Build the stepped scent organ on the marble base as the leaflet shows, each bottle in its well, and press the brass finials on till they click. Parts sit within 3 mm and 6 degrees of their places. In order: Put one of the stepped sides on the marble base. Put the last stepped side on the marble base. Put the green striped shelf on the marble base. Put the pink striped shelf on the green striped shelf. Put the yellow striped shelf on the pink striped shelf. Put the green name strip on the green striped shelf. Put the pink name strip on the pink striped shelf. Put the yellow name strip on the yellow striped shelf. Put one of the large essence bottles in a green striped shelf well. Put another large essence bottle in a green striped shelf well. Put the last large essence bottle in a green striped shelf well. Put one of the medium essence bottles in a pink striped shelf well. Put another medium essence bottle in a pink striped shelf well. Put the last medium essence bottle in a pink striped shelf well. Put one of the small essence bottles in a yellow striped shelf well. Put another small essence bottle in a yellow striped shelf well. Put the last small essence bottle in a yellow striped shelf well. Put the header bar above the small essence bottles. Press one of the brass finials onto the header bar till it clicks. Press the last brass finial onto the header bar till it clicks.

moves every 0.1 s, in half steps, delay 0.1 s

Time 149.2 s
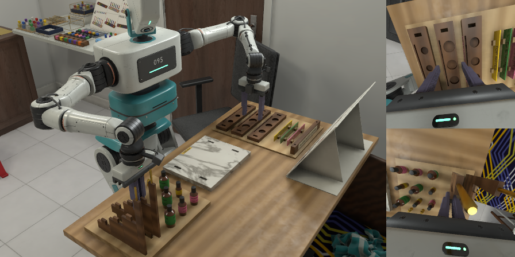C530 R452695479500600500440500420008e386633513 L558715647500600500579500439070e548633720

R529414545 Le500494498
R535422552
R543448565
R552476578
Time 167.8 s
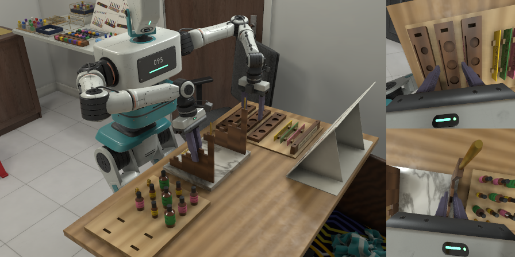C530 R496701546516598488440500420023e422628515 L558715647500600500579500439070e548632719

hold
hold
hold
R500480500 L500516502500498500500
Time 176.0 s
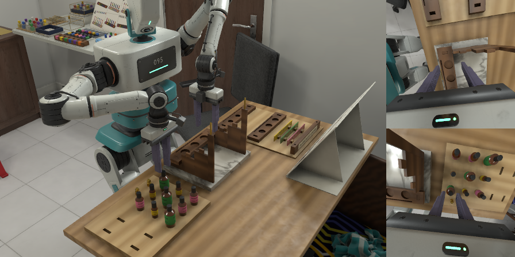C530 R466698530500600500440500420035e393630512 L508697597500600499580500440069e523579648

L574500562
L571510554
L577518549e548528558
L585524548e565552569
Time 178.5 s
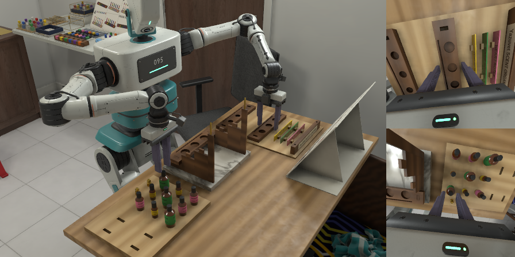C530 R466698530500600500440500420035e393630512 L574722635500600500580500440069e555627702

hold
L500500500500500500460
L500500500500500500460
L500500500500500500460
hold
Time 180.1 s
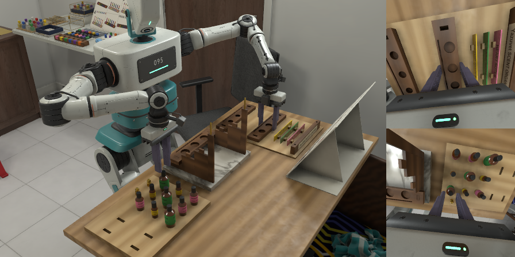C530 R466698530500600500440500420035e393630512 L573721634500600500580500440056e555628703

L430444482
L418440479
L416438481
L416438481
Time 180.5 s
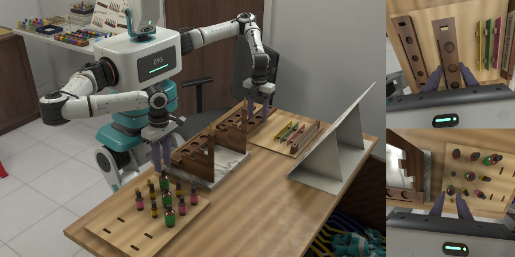C530 R466698530500600500440500420035e393629512 L559709631501600500580499440056e554625705

L418442481
L433456483e501470476
L450470480e501472472
L458480465e505474456
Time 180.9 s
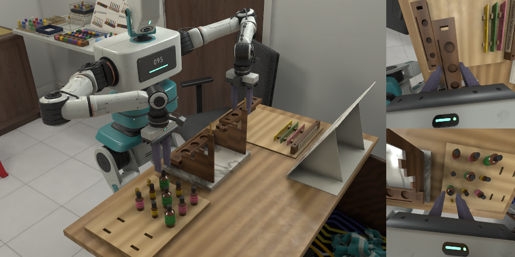C530 R466698530500600500440500420035e393629512 L542696628501600500580499440056e554619701

L457484449e505466436
L449484432e501460414
L440482419e497462401
L437482415e491470396
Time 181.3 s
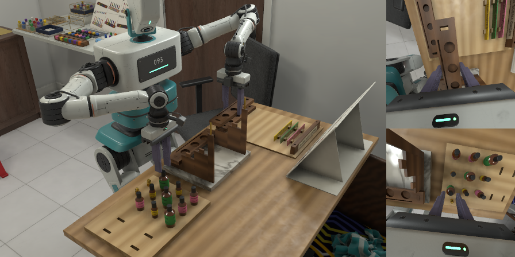C530 R466697530500600500440500420035e393630512 L532693617500600501580500440056e555612687

L437486415e479464397
L437494415e455440397
L439502413e437430397
L439508413e430446400
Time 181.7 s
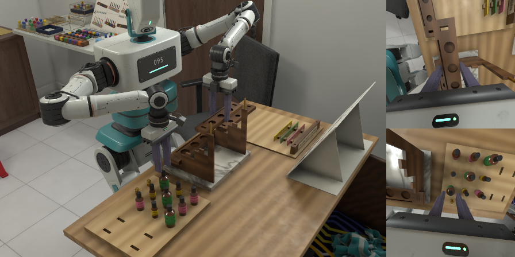C530 R466698530500600500440500420035e393630512 L517690598500600501580500440056e549602662

L443514417e436470406
L455518429e450492424
L472518443e468508444
L492518461e487514468
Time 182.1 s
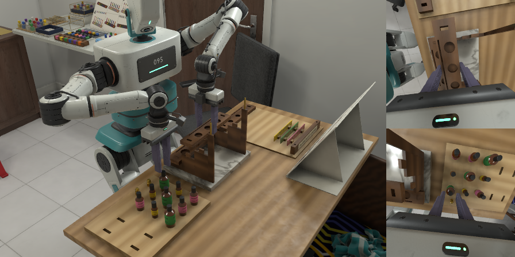C530 R466698530500600500440500420035e393629512 L504693580501600501580500440056e534594641

L506514479
L507508491
hold
hold
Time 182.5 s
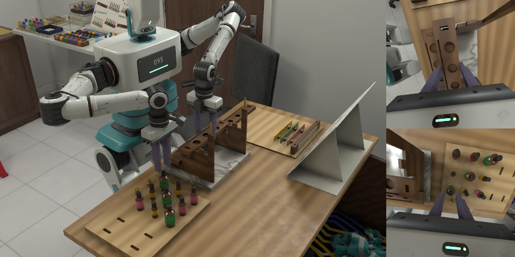C530 R466698530500600500440500420035e393630512 L504696575500600500580500440056e532597636

hold
L502498500
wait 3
L502504498
L504508498
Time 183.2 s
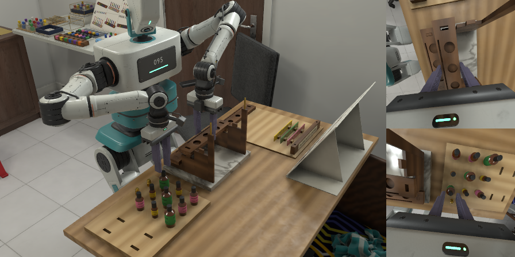C530 R466698530500600500440500420035e393630512 L504696575500600500580500440056e533597636

L502510498
L500510500
L500510500
L500508500
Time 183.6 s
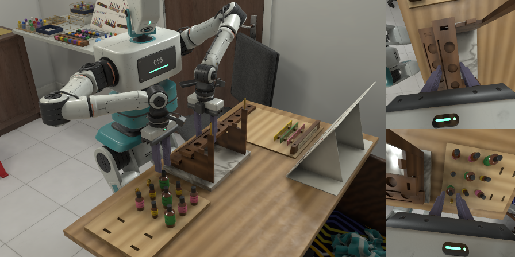C530 R466698530500600500440500420035e393630512 L504698574500600500580500440056e533598636

L502504500
hold
hold
hold
L500508500
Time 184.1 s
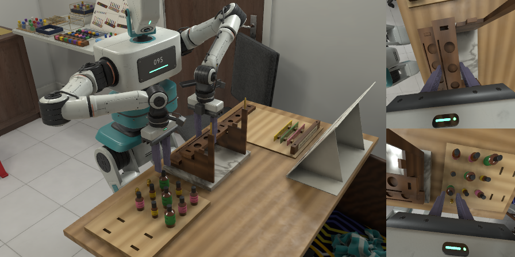C530 R466698530500600500440500420035e393630512 L504699574500600500580500440056e533599635

L500516500
L500514500
L500508498500502500513
hold
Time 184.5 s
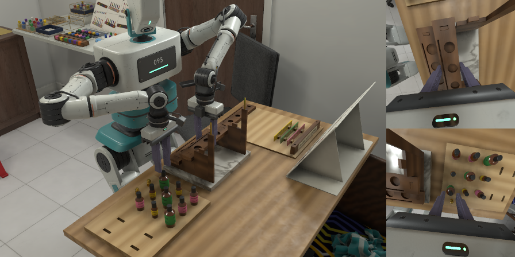C530 R466698530500600500440500420035e393630512 L504702574500600500580500440056e533600635

hold
hold
hold
hold
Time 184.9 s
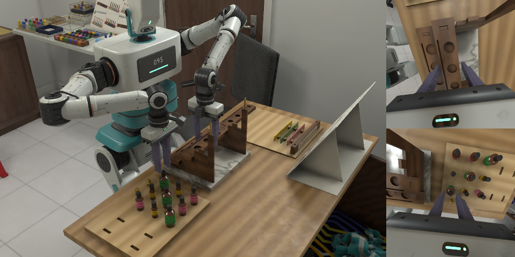C530 R466698530500600500440500420035e393630512 L504702574500600500580500439069e533600634

hold
hold
L500480502
L501462506
L511462525
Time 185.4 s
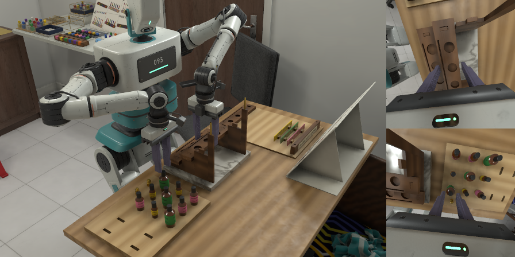C530 R466698530500600500440500420035e393630512 L504699574500600500579500439069e533599635

L521468547
L529470570e522470571
L535474584e527472587
L538482591e528482594
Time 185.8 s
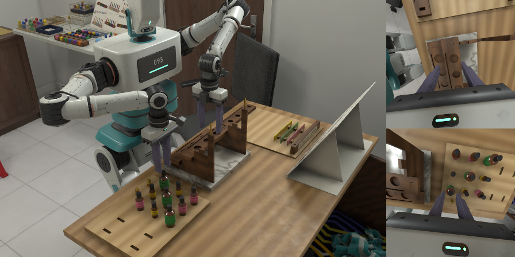C530 R466698530500600500440500420035e393630512 L510692586500600499579499439069e537594646

L540494593e528492594
L540510591e526504589
L538526591e523512585
L538532591502498500500
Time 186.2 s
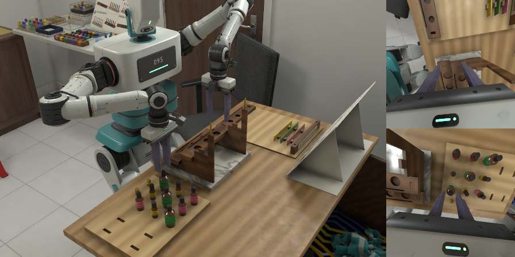C530 R466698530500600500440500420035e393630512 L519692607500600499579499439069e544592668

L539532589
L539534589e518542593
L537534588e523572605
L537534588e517600617
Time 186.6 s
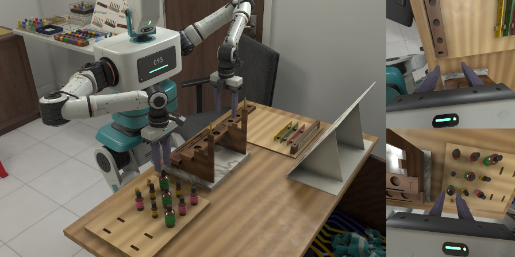C530 R466698530500600500440500420035e393630512 L527699626500600499580500440069e549599689

L539534589e499610619
L539534587e479610616
L537534585e462606609
L534530576e454586588
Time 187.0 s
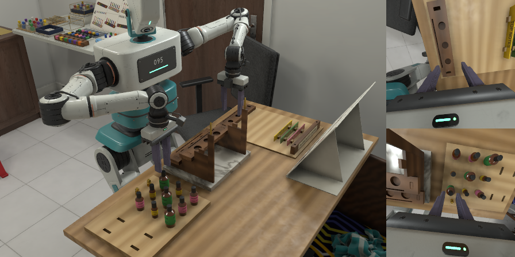C530 R466698530500600500440500420035e393630512 L536707645499600499580500440069e549623716

L529526566e453558565
L521526547
L513526530
L506518515
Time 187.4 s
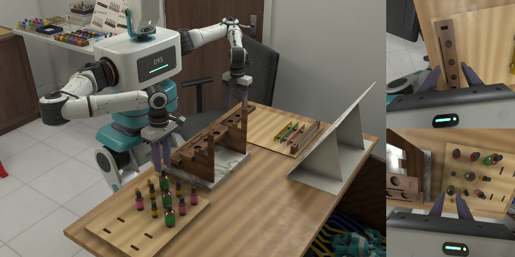C530 R466698530500600500440500420035e393630512 L541713658500600499580500440069e539637732

hold
hold
hold
hold
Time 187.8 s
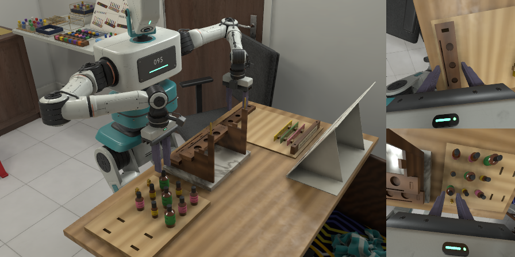C530 R466698530500600500440500420035e393630512 L542715659500600500580500440069e537638734

L502516500
L502532500
L500534500
L500528500
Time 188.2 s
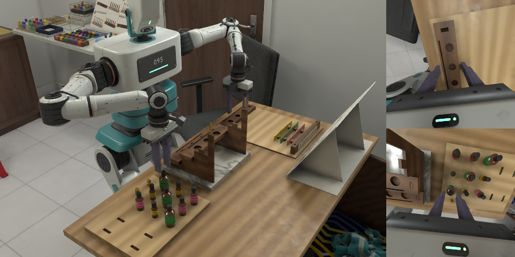C530 R466698530500600500440500420035e393630512 L542719659500600500580500440069e538638733

L500516500
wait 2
L500500500500500500460
L500500500500500500460
L500500500500500500460
hold
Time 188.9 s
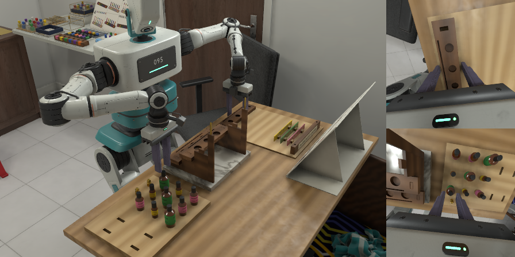C530 R466698530500600500440500420035e393630512 L542722659500600500580500440069e539638732

hold
L500500500500500500460
L500500500500500500490
L500500500500500500490
L500500500500500500490
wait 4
L497480492
L494456479
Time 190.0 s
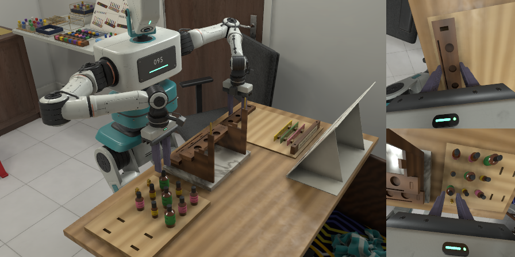C530 R466698530500600500440500420035e393630512 L542722659500600500580500440056e539638732

L488440459
L482430440e547470441
L480424429e550462429
L478426427e543448422
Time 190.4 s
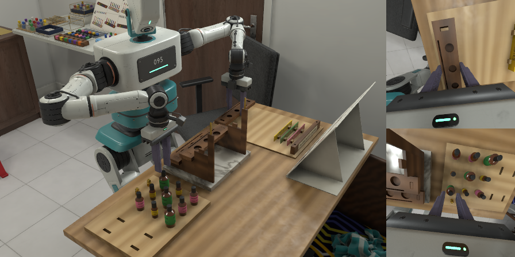C530 R466697530500600500440500420035e393629512 L540710650501600500580499440056e545634725

L476432421e538442412
L475442415
L472458406
L470472402
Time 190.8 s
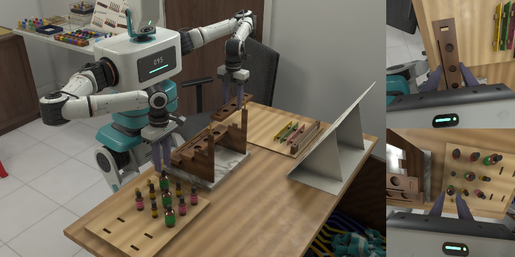C530 R466697530500600500440500420035e393630512 L534695633500600501580500440056e554622705

L471476400498502500500
L471476400e500466393
L471476400e491470396
L471478398e485478398
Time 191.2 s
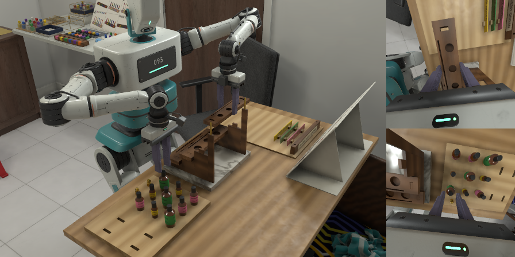C530 R466698530500600500440500420035e393630512 L527689611500600501579500439056e556613679

L469484398e479486399
L471488396e473492400
L471492398e466496404
L473494400e463500412
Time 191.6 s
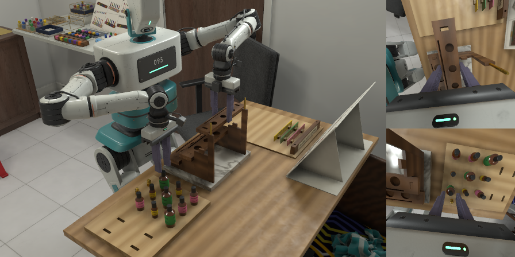C530 R466698530500600500440500420035e393630512 L520685588500600501579500439056e550610655

L481498411e464506426
L490502428e470510442
L503506454e484512466
L513508477e495508487
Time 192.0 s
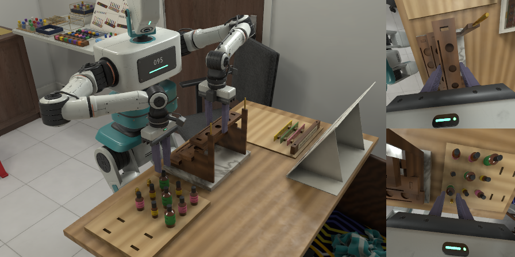C530 R466698530500600500440500420035e393630512 L514685569500600501579500439056e542611638

L511508491e500504498
hold
hold
hold
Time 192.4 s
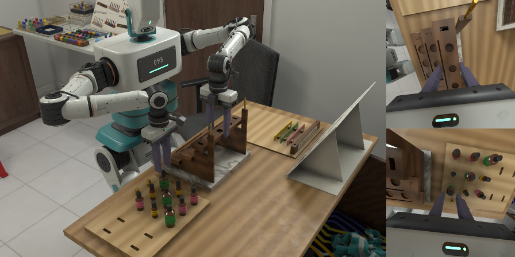C530 R466698530500600500440500420035e393630512 L516686565500600500579500439056e541612636

hold
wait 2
L504504500
L506508501
L504510500
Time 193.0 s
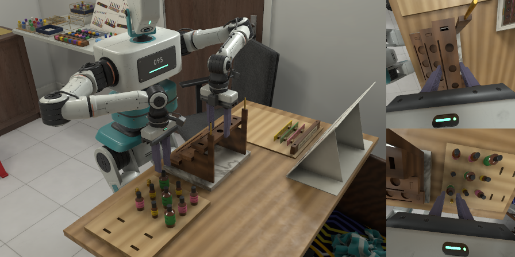C530 R466698530500600500440500420035e393630512 L516687566501600500579500439056e541612636

L500510500
L500508500
L500508500500500500500
hold
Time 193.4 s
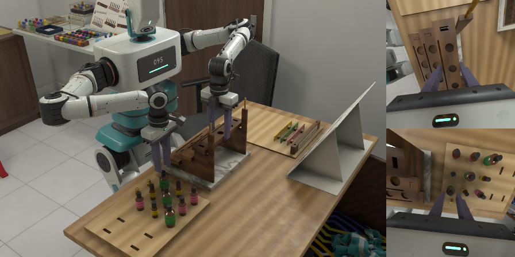C530 R466698530500600500440500420035e393630512 L516689566501600500580500440056e542613636

hold
hold
L500508500
L500516500
L500514500
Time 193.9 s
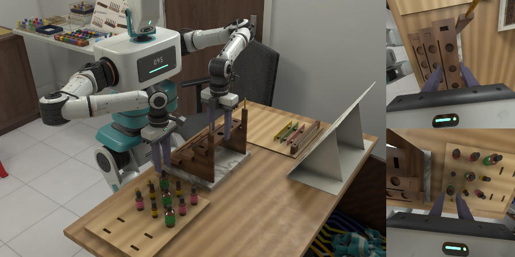C530 R466698530500600500440500420035e393630512 L516690566500600500580500440056e542614636

L500506500500500500513
hold
L500502500
hold
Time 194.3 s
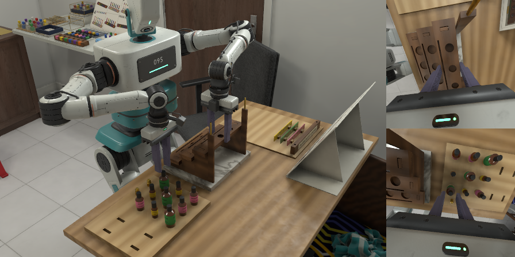C530 R466698530500600500440500420035e393630512 L516692566500600500580500440064e542615635

hold
hold
L502482500500500500460
L506464499500500500460
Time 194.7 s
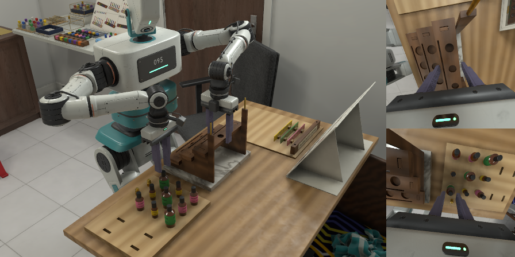C530 R466698530500600500440500420035e393630512 L517692566500600500580500440069e542615635

L526468497500500500460
L553482494500500500463
L577494492
L595500492e509510509
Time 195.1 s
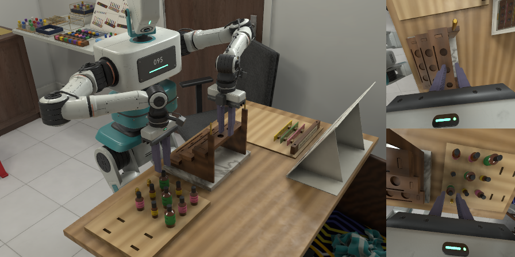C530 R466698530500600500440500420035e393630512 L525686565500600500580500439029e543614637

L602502491e506512503
L601502493e504514498
L591506510
L581508533
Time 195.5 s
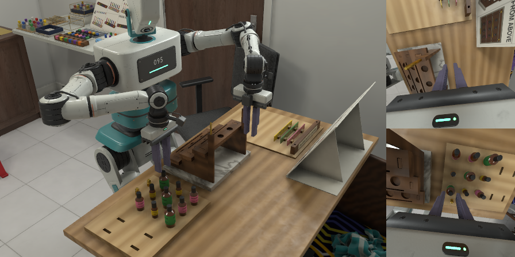C530 R466698530500600500440500420035e393630512 L547686563499600500580501440020e544617638

L572508558
L564512575
L562522581e534506578
L560530581e528510573
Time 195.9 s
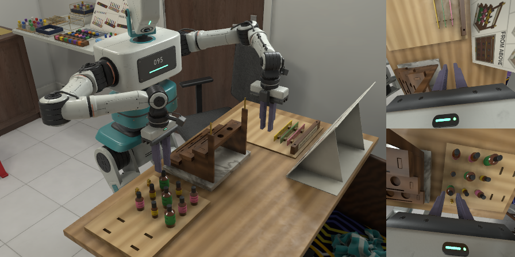C530 R466698530500600500440500420035e393630512 L563689577500600500580500439020e551619649

L558536579e523514569
L556540577e519520564
L556540577e515520562
L558540579e512518560
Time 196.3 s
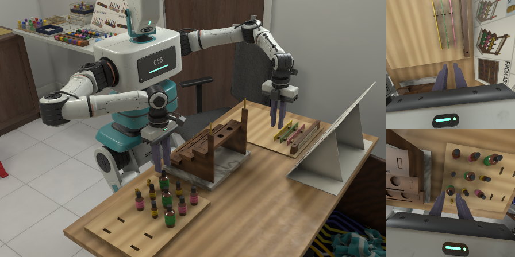C530 R466697530500600500440500420035e393630512 L576697594500600500580500439020e557622665

L558540579e508520557
L556540575e504520553
L551536568
L542532557
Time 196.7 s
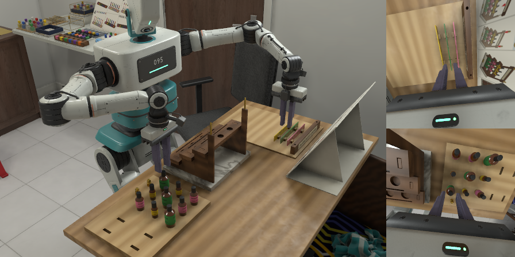C530 R466698530500600500440500420035e393630512 L589706611500600500580500440020e559627678

L530530541
L519528526
L511518511
hold
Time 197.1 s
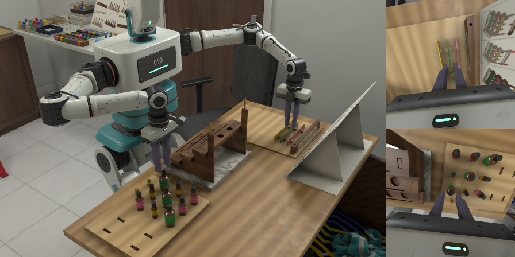C530 R466698530500600500440500420035e393630512 L595712619500600500580500440020e559631683

hold
L498498500500502500500
hold
hold
